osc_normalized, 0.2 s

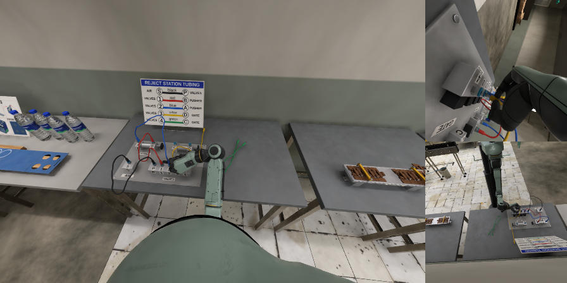R 585 72 93, 74 53 -41, -60 80 -6, 0, tips 23 41 128, 25 66 131, 8 54 76, -14 52 67. Base. Head -15 48. Camera 106 -20 737, 65 -17 -74, -26 -97 0

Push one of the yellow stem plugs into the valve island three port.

[-0.028, -0.018, -0.016, 0.013, -0.012, 0.000, 1.00, 0.000, 0.016, -0.007, 0.003, -0.015, -0.012, 0.000, 0.000, 0.000, 0.000, 0.000, 0.000, 0.000, 0.000, 0.000, 0.000, 0.000]
